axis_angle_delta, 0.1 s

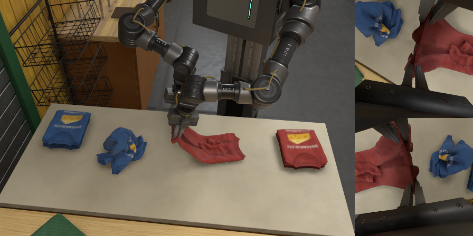R 432 -78 186, 20 -13 -97, 63 -74 22, 7. L 518 -5 186, 12 -19 -97, -63 74 -23, 8. Base. Camera 1336 523 1205, -61 -39 -69, -54 84 0

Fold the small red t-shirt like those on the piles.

right position: -0.1 0.1 1.4; rotation: -0.73 -0.66 0.19 1.3
left position: -0.1 0.2 1.4; rotation: -0.84 -0.51 -0.18 1.5; gripper: 0.8
base: 0.0 0.0 0.0
